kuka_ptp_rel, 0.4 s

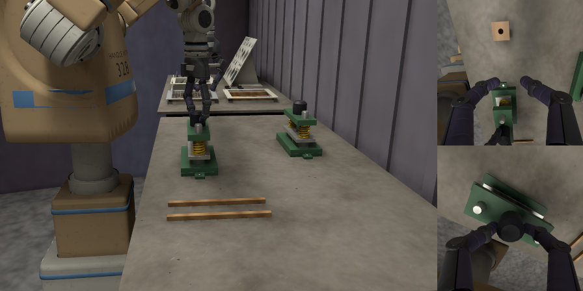R joints 140 -14 -118 108 -36 33 -78, 273 1 130, 0 1 -100, 42 -91 -1, 34, tips 0 -25 146, 0 26 146. L joints 133 28 -110 126 -69 30 4, 310 203 172, 0 0 -100, 100 -4 0, 30, tips 0 23 146, 0 -23 146. Torso joints 482. Base. Camera 214 -995 360, 11 95 -30, 99 -11 0

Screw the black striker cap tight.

R: PTP_REL {A1 -1.13, A2 0.23, A3 1.04, A4 -0.33, A5 -2.00, A6 -0.25, A7 8.36}
R: GRIP(18.9)
L: GRIP(30.1)
